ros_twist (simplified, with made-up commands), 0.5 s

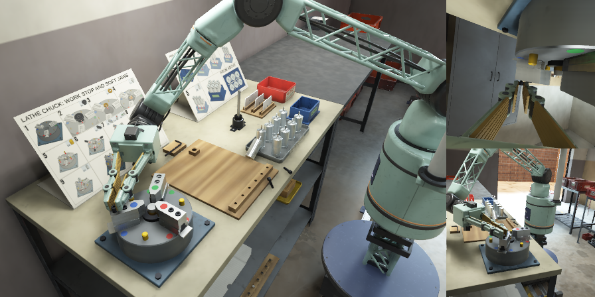R 614 818 155, -52 85 -11, -86 -52 0, 12. Base. Camera 94 1133 701, 45 -67 -58, -83 -56 1

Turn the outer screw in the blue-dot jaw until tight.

twist: {linear: {x: 0.001, y: -0.001, z: 0.007}, angular: {x: -0.04, y: -0.02, z: 0.00}}
gripper: {position: 0.027}
cmd_vel: {linear: {x: 0.000, y: 0.000}, angular: {z: 0.000}}
